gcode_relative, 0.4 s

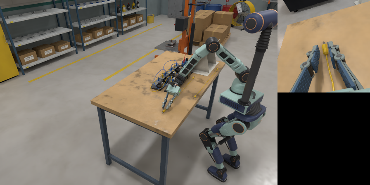R 301 557 37, -27 82 -51, 95 32 -1, 24. Base. Camera -559 1472 944, 67 -51 -53, -62 -79 -2

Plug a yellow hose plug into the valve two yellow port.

G91 G1 X-3.5 Y9.6 Z-15.2
